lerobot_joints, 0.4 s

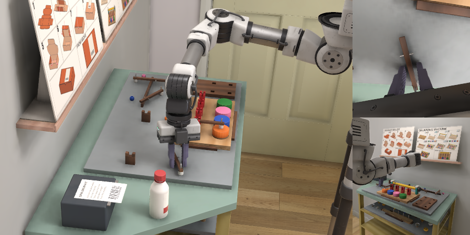R joints 2 97 -97 96 -81 76 -27, 596 408 29, -7 11 -99, -87 -50 0, 24. Torso joints 615. Base. Camera 226 1707 953, 24 -83 -50, -95 -31 4
{"j1.pos": 1.8, "j2.pos": 96.8, "j3.pos": -96.8, "j4.pos": 96.4, "j5.pos": -80.6, "j6.pos": 75.8, "j7.pos": -26.6, "grip.pos": 22, "t1.pos": 614.6, "forward.pos": 0.0, "left.pos": 0.0, "turn_left.pos": 0.0}

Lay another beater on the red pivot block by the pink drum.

{"j1.pos": 1.8, "j2.pos": 96.8, "j3.pos": -96.8, "j4.pos": 96.4, "j5.pos": -80.6, "j6.pos": 75.8, "j7.pos": -26.6, "grip.pos": 11, "t1.pos": 614.6, "forward.pos": 0.0, "left.pos": 0.0, "turn_left.pos": 0.0}
